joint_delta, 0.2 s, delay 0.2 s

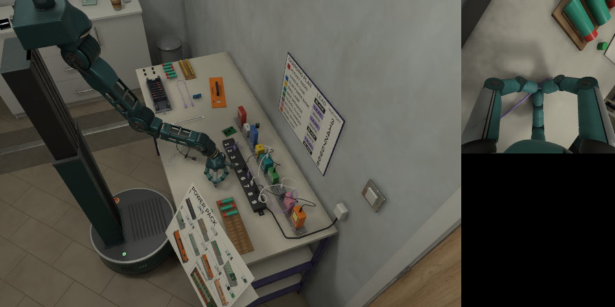R joints 30 22 56 7 -44 130, 471 -285 2, -13 -37 -92, -97 -12 19, 6, tips 0 -10 136, 13 7 132, -7 4 136. Torso joints 823. Base. Camera 221 -1145 1298, 22 60 -77, 94 -34 1

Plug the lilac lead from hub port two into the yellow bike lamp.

R502489542499465504494t500504498i498499502m504497497 B500500500
